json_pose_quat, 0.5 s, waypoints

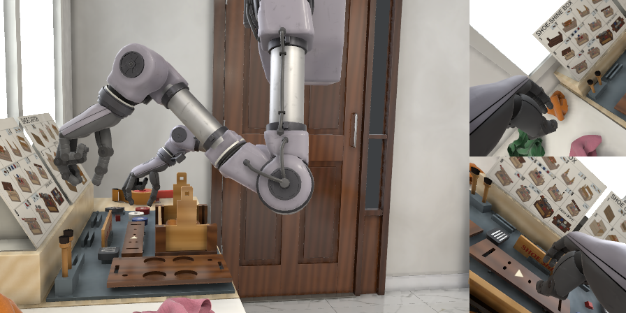R 437 -233 135, 11 4 -99, 95 30 12, 37, tips 15 21 124, 23 72 125, 5 72 125, -11 40 66, -27 38 59. L 380 301 293, 0 0 -100, -100 0 0, 21, tips 15 -29 124, 22 -65 125, 5 -65 125, -11 -40 66, -27 -38 59. Base. Camera 36 1125 438, 9 -99 -12, -100 -9 2
{"right": {"position": [0.437, -0.233, 0.135], "rotation": [0.035, 0.588, 0.807, 0.048], "gripper": 0.037, "thumb": [0.015, 0.021, 0.124], "index": [0.023, 0.072, 0.125], "middle": [0.005, 0.072, 0.125], "ring": [-0.011, 0.040, 0.066], "little": [-0.027, 0.038, 0.059]}, "left": {"position": [0.380, 0.301, 0.293], "rotation": [0.002, -0.706, 0.709, 0.000], "gripper": 0.021, "thumb": [0.015, -0.029, 0.124], "index": [0.022, -0.065, 0.125], "middle": [0.005, -0.065, 0.125], "ring": [-0.011, -0.040, 0.066], "little": [-0.027, -0.038, 0.059]}, "base": [0.000, 0.000, 0.000]}

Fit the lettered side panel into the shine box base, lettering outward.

{"right": {"position": [0.538, -0.219, 0.120], "rotation": [-0.002, 0.608, 0.794, 0.000], "ring": [-0.012, 0.040, 0.066], "little": [-0.028, 0.038, 0.059]}, "left": {"position": [0.380, 0.300, 0.293], "rotation": [0.001, -0.705, 0.709, -0.001]}}
